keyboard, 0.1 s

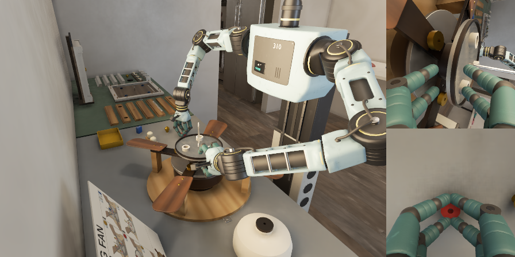R -60 626 1172, 0 100 0, -82 1 58, 0, tips 19 -6 129, 19 5 130, -19 6 129, -19 -6 130. L 43 479 710, -28 47 84, -15 -88 45, 34, tips 19 25 131, 19 -25 131, -19 -25 131, -19 25 131. Base. Camera 631, 0 46 89, 100 1 0

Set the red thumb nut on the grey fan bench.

R> thumb 0 4 -3 index 0 -5 -3 middle 0 -5 -3 ring 0 5 -3 L> f1 s1
